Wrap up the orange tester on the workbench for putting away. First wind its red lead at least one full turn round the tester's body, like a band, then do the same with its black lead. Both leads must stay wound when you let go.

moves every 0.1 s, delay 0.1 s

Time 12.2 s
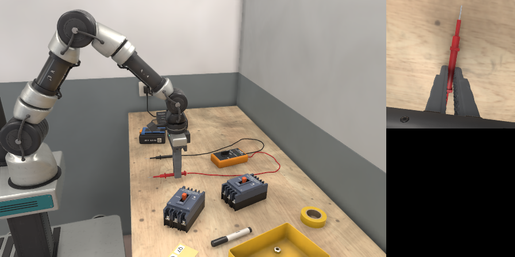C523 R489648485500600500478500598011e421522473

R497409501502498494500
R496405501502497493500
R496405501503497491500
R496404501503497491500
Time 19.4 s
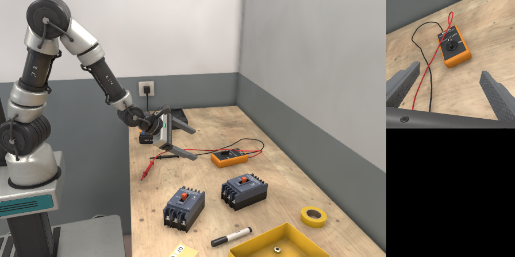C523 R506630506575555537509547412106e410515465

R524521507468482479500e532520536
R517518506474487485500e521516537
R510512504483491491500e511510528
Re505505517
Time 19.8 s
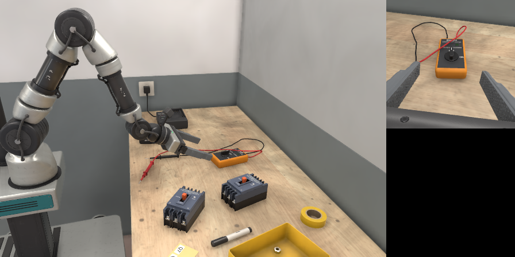C523 R514636508580547537537509408106e421522474

hold
hold
hold
hold
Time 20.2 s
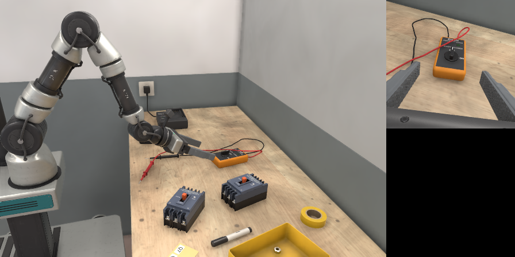C523 R516637509580547537541500409106e423523478

R506507503500501500500
R513515506e513513517
R521523510500502500500e520522529
R526527512e522527538
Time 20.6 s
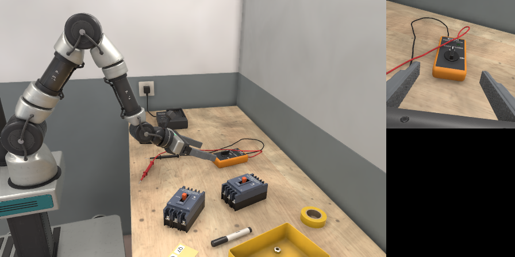C523 R518639510581547536541500409106e424525479

R528527513e522529539
R529525513e520529537
R526521512e515527532
R521516510e510523528
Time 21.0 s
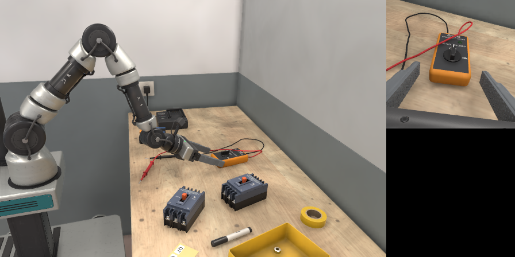C523 R526647514581547535540500408106e431533490

R514511507e505515520
hold
hold
hold
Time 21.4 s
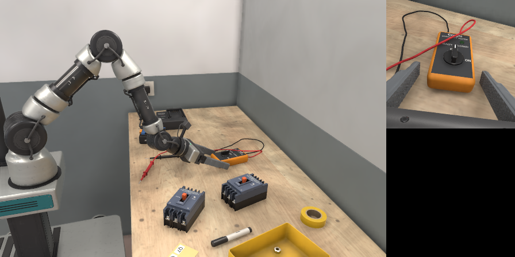C523 R531651516581547535540500408106e434539497

hold
R500500500500500500460
R500500500500500500460
R500500500500500500460
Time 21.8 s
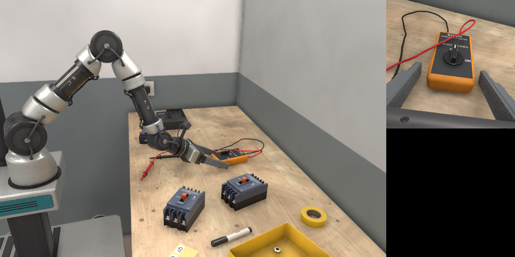C523 R531651516581547535540500408089e434539498

R500500500500500500460
R500500500500500500490
R500500500500500500490
R500500500500500500490
hold
R500498500
R500488500500502499500e490494506
R500474501501504498500e479487513
R500452503503507496500e464477518
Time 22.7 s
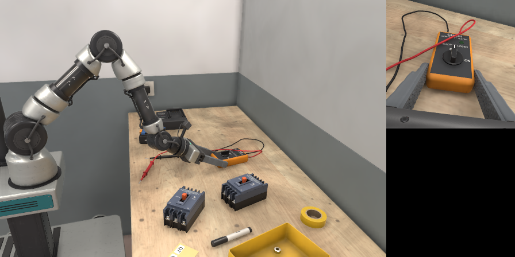C523 R531651516581547535539500408076e433539498

R499433504507510496500e454467509
R499418504514512498500
R498409505523514501500
R497404506534517504500
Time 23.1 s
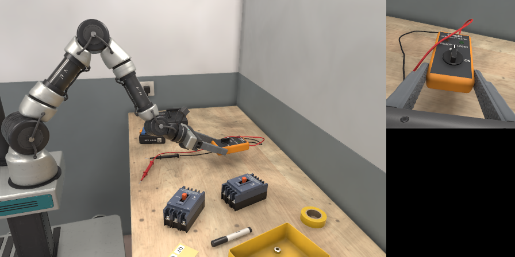C523 R531634517585543530531504405076e421530501

R495402508544519506500
R493402510553520507500
R493404510560519506500
R493411509565517503500
